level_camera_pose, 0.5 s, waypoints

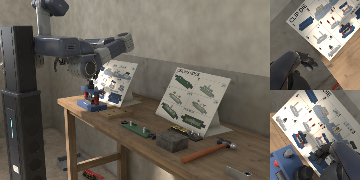R -272 340 1828, 2 100 -1, 51 0 86, 46, tips 15 17 124, 23 80 126, 6 78 125, -10 40 65, -21 39 59. L -510 324 2074, 0 100 0, -91 0 -42, 70, tips 15 -4 125, 24 -89 126, 7 -89 126, -10 -40 66, -22 -39 59. Base. Camera 526, 0 22 98, 100 0 0
R432585707502600499551500586046t500500500i500500500m500500500r500500500l500500500 L372581769500600500409500458070t500500500i500500500m500500500r500500500l500500500 B500500500

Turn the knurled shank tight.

R454571696505600494557502582049t500497500i500499500m500502500r500500501l500500501 L373581768500600500409500458071i500499500l501500499
